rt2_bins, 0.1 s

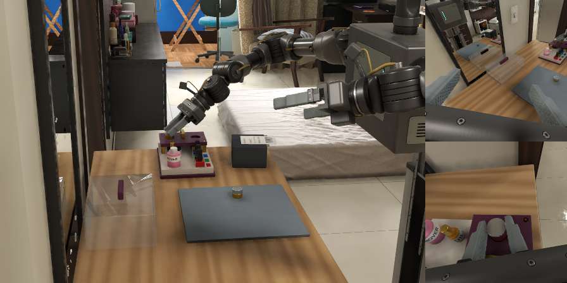R 629 -412 932, 77 18 -61, 22 -98 -1, 29. L 460 394 1244, 71 -62 -32, -70 -61 -38, 110. Base. Camera 801 1455 1577, -16 -93 -34, -99 16 1

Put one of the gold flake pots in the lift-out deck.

0 128 128 126 128 128 128 203 128 128 128 128 128 128 0 128 128 128
